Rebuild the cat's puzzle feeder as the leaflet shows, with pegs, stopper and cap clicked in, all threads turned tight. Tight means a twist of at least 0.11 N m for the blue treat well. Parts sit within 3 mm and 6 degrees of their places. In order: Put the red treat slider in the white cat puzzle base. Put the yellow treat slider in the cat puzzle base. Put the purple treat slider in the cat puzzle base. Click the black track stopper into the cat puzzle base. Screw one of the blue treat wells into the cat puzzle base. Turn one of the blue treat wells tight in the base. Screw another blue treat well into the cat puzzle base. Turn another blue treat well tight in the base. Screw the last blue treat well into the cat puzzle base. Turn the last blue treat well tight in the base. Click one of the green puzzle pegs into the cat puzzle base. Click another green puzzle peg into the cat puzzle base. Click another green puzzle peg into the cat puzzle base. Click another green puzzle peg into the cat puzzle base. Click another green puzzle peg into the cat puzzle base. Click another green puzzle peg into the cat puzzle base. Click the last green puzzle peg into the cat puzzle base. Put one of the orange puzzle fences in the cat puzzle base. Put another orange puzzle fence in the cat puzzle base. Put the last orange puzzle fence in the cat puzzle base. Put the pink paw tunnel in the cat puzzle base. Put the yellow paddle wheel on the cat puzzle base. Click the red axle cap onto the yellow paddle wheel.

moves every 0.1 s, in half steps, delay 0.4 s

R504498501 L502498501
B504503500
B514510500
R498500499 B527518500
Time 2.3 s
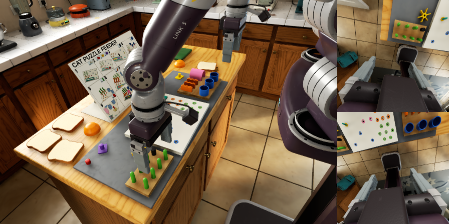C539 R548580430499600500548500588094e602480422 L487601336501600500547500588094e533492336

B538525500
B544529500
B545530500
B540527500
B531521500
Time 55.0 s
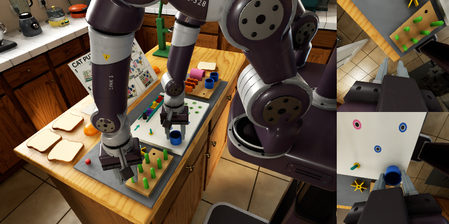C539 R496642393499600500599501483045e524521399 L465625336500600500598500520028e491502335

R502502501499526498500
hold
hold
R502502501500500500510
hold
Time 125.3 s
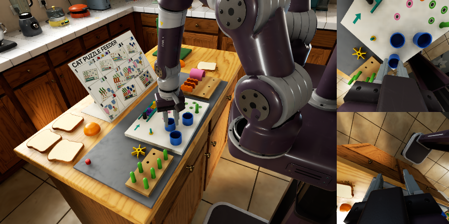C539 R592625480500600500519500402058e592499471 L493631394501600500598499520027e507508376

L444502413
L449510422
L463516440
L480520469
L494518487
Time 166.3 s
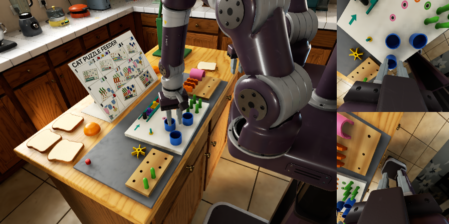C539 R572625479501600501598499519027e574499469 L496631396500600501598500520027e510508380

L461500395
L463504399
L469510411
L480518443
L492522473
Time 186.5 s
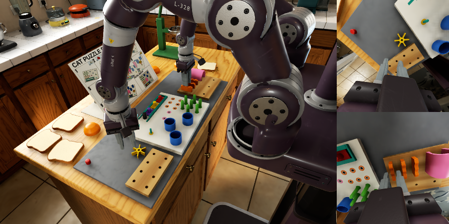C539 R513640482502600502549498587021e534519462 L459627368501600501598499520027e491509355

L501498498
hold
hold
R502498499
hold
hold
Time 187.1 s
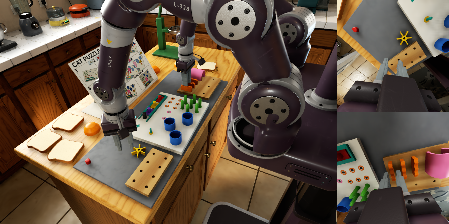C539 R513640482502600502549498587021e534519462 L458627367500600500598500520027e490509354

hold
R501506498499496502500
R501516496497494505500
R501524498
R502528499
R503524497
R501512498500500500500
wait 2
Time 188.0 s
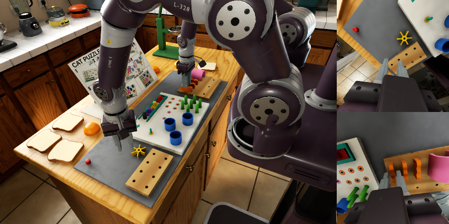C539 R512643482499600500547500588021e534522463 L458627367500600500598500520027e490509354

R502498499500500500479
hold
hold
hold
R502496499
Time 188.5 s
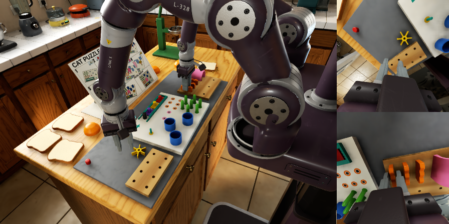C539 R513647482500600500547500588021e533525464 L458627367500600500598500520027e490509354

R502486499
R501472498
R501448498
R498428492
R481430472500498500500
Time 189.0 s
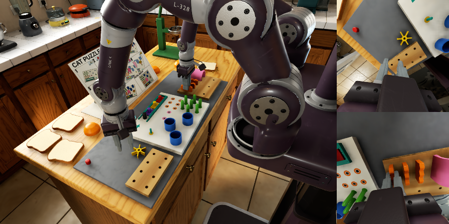C539 R513646482500600500547500588010e533525464 L458627367500600500598500520027e490509354

R459444450
R442468432499496498500
R436492428
R446520439498496501500
R463542455499496502500
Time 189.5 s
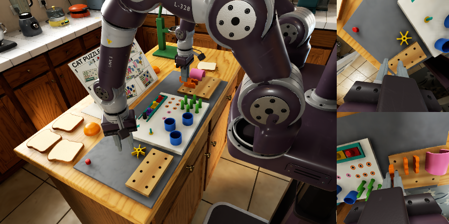C539 R510632479499600501546500589010e536514459 L458627367500600500598500520027e490509354

R482542476
R498532492
R503516497
R502504499
hold
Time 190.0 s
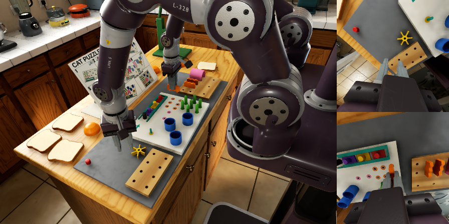C539 R495635464500600500544499590010e527516448 L458627367500600500598500520027e490509354

hold
hold
hold
hold
hold
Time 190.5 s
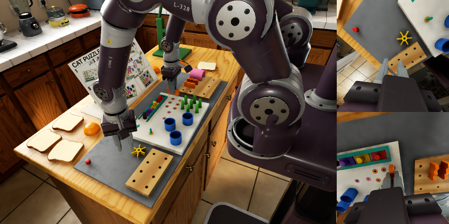C539 R495638464499600500544500590010e525519448 L458627367500600500598500520027e490509354

hold
R511504495
R519512492
R520520492
R520526492
R515522493
R506516498
R502512499
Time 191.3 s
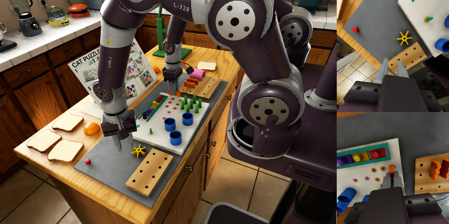C539 R497640463499600500544500590010e525520448 L458627367500600500598500520027e490509354

R502512499
R502506499
hold
hold
hold
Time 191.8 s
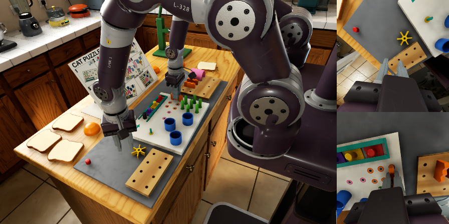C539 R499646462500600500544500590010e523524449 L458627367500600500598500520027e490509354

R502502499500502500512
hold
hold
hold
R502490499
R502478499
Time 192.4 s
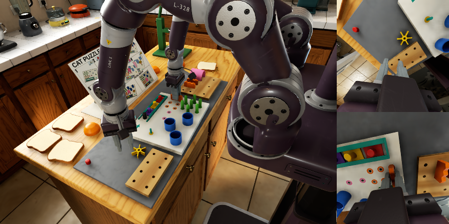C539 R499646462500600500544500590022e523525449 L458627367500600500598500520027e490509354

R505458503
R509436510
R521436533
R540460563
R551484585500502500500
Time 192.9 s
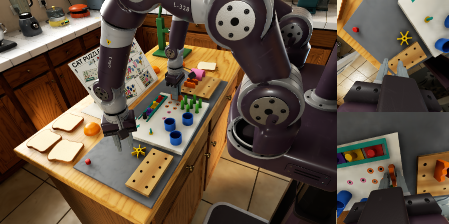C539 R499644462500600500544500590022e524523449 L458627367500600500598500520027e490509354

R555496592500504500500 L502498501498500501500
R552506587
R546520574
R534528550502502499500
R518526524
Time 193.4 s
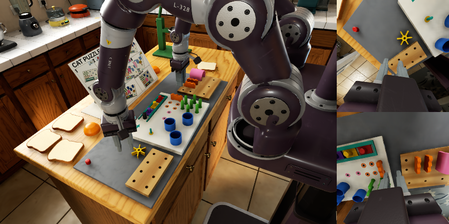C539 R507633473499600500545500589022e533514455 L458627366500600501598499520027e490509354

R506520505
R502510499
R501504498
R502500499
hold
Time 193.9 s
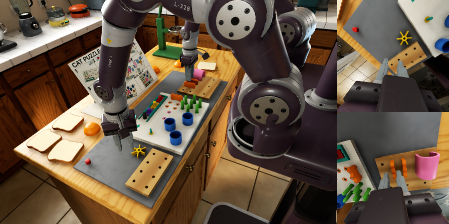C539 R517638490499600500547500589022e539518466 L458627367500600500598500520027e490509354

hold
hold
R502508499
R504518499
R504526499
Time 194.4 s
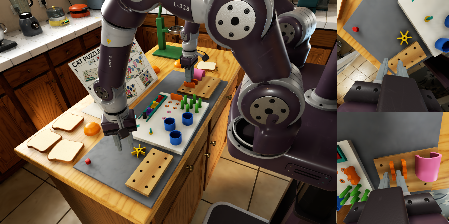C539 R517639490499600500547500588022e539520467 L458627367500600500598500520027e490509354

R502530499
R502524499
R502512499
hold
hold
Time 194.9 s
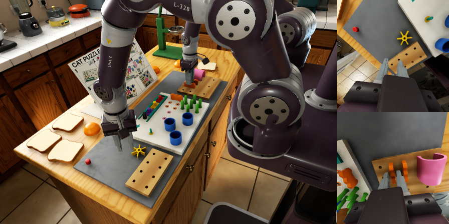C539 R517644490500600500547500588022e538523468 L458627367500600500598500520027e490509354

R501498498500500500478
hold
hold
hold
R502496499
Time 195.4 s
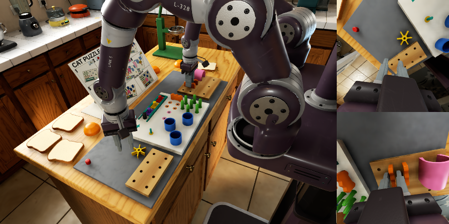C539 R517647490499600500547500588022e537526469 L458627367500600500598500520027e490509354

R502484499
R502468499
R501440496
R494420487
R476430461
R457452434499498498500
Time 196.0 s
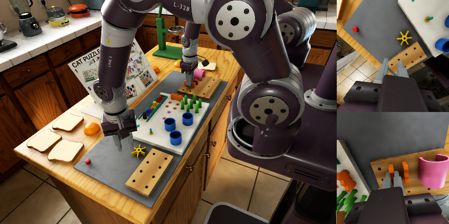C539 R517645490499600500547500588010e537525469 L458627367500600500598500520027e490509354

R443476415
R436492409498496501500
R436498409498496501500
R441502409
R449520422498498501500
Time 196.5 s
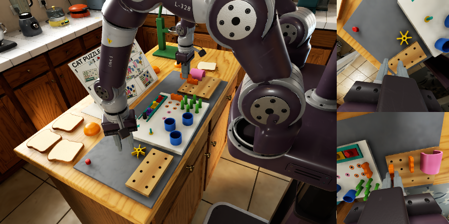C539 R510629481500600501546499589010e538512459 L458627367500600500598500520027e490509354

R460538439
R479542467499498502500
R494534487
R501520498
hold
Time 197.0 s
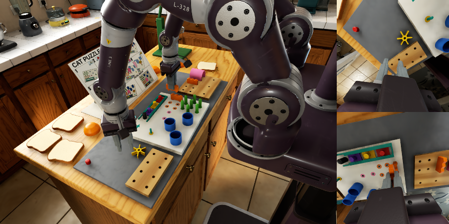C539 R494632459501600501544499590010e527514445 L458627366500600500598500520027e490509354

hold
hold
hold
hold
hold
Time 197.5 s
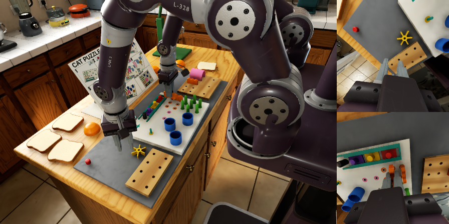C539 R492638456499600500544500590010e523520443 L458627367500600500598500520027e490509354

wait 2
R511504496
R519510492
R520520492
R520526492
R515522495
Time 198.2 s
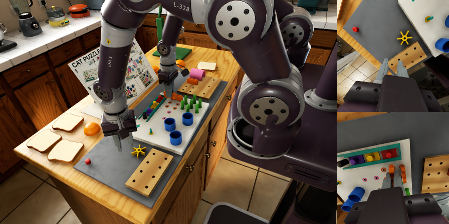C539 R492638456499600500544500590010e523520443 L458627367500600500598500520027e490509354

R506516498
R502514499
R502512499
R502506499
hold
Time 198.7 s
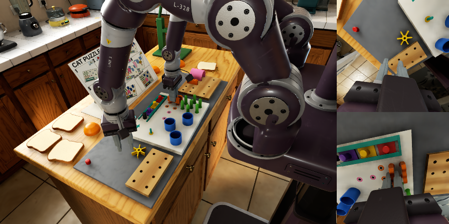C539 R496644455499600500544500590010e522523443 L458627367500600500598500520027e490509354

hold
R504502499500502500512
hold
R502500499500500500500
hold
R502490499
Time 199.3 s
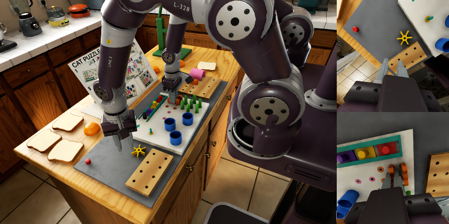C539 R495646454499600500544500590010e521525443 L458627367500600500598500520027e490509354

R504478499
R506456505
R509434516
R522436537
R540462567
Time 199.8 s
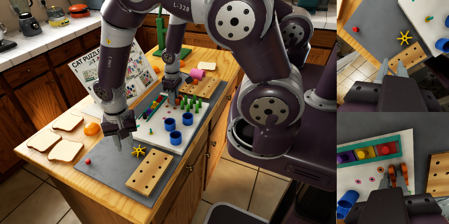C539 R495646454500600500544500590022e521524443 L458627367500600500598500520027e490509354

R550486589
R555496596
R555498598
R555498596
R553500592
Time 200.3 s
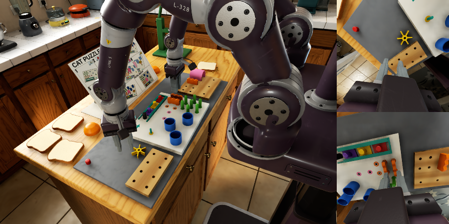C539 R500633462499600500544500590022e529514447 L458627366500600500598500520027e490509354

R550500587
R540502567
R525510540
R512512517
R506506505
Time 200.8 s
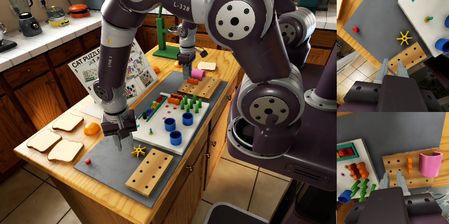C539 R515633488499600500544501590022e540515464 L458627367500600500598500520027e490509354

R502502501
hold
hold
hold
R501512498500502500500
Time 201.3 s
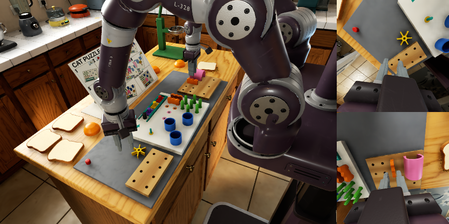C539 R521635498500600500544500590022e544518470 L458627367500600500598500520027e490509354

R502528499500504500500
R502542499500504500500
R504550499500504500500
R502538499
R501522498
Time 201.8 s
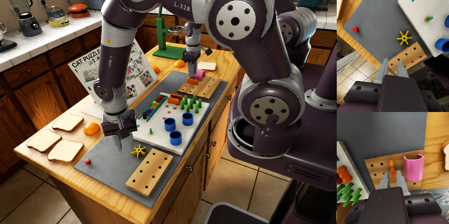C539 R521637498500600500545500589022e544519470 L458627367500600500598500520027e490509354

hold
hold
hold
R502498499501500502478
hold
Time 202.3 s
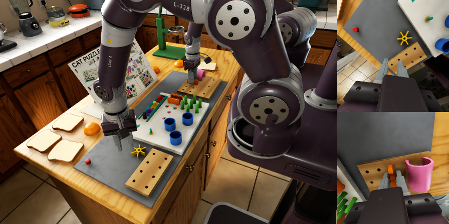C539 R521647498500600500547500588022e542527473 L458627367500600500598500520027e490509354

R502498499500500500500
hold
R501496498
R501486498
R501472498
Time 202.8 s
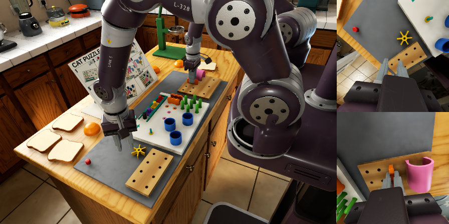C539 R521647498499600500547500588010e542528473 L458627367500600500598500520027e490509354

R501446498
R498426492
R484428467
R467444441
R454468424499498498500
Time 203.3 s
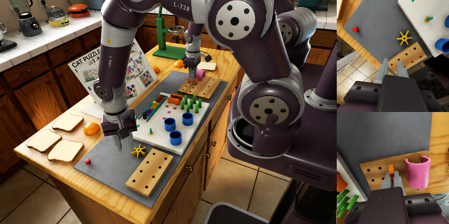C539 R521643498500600500547500588010e542525473 L458627367500600500598500520027e490509354

R447488416
R446498412498498501500
R445500410
R447498410498498501500
R448498411498496501500
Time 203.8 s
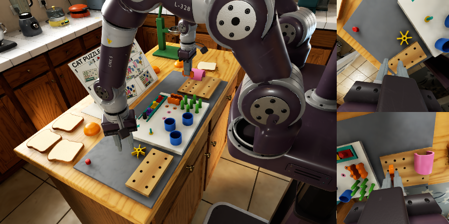C539 R513629486500600501546499589010e540512462 L458627367500600500598500520027e490509354

R446500412
R446504414
R457522429501498502500
R470540449
R485542473
